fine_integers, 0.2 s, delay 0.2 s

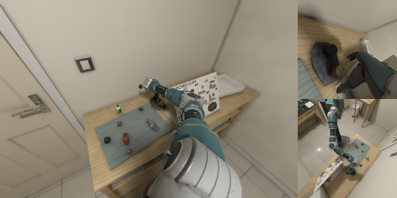R 368 -695 72, -38 1 -92, 0 -100 -1, 96, tips 15 -12 123, 24 105 124, 6 103 125, -10 40 66, -21 39 59. Base. Head -57 41. Camera 98 -78 671, 41 -63 -66, -84 -54 0
36821,-69453,7218,-30713,-12,6087,9600,1549,-1164,12285,2385,10509,12419,642,10333,12539,-993,3989,6604,-2130,3893,5926,0,0,0,-9999,7201

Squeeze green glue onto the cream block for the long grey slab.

37753,-69248,7870,-30872,-145,5442,8237,1495,230,12381,2411,9232,12487,623,9714,12512,-998,3996,6593,-2122,3953,5850,11,-17,-2,-9978,7199
